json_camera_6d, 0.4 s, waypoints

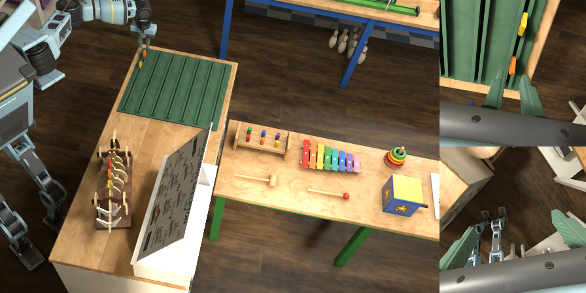R -723 270 1198, -9 58 81, -64 59 -50, 110. L -354 -474 2129, -11 57 81, -98 -20 1, 22. Base. Camera 1567, 9 -58 -81
{"right": {"position": [-0.723, 0.270, 1.198], "rotation": [0.765, 0.562, -0.314, -0.637, 0.590, -0.496], "gripper": 0.110}, "left": {"position": [-0.354, -0.474, 2.129], "rotation": [-0.174, 0.795, -0.582, -0.979, -0.204, 0.014], "gripper": 0.022}, "base": [0.000, 0.000, 0.000]}

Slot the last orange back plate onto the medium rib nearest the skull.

{"right": {"position": [-0.723, 0.270, 1.198], "rotation": [0.765, 0.562, -0.314, -0.637, 0.590, -0.496], "gripper": 0.110}, "left": {"position": [-0.358, -0.454, 2.157], "rotation": [-0.173, 0.794, -0.583, -0.981, -0.194, 0.028], "gripper": 0.022}, "base": [0.000, 0.000, 0.000]}
